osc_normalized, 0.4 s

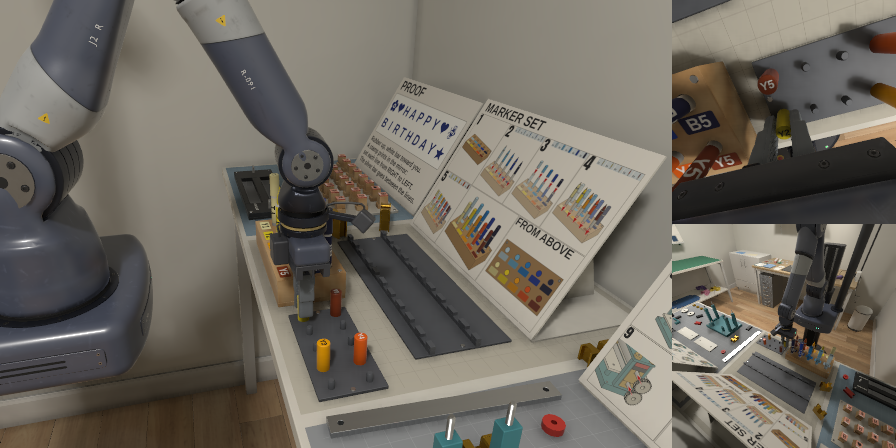R 391 -36 31, -1 0 -100, 0 -100 0, 17. Base. Camera 247 -653 441, 27 87 -41, 96 -29 2

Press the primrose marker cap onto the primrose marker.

[-0.007, -0.003, 0.147, 0.000, 0.004, 0.000, 0.99, 0.000, 0.000, 0.000]
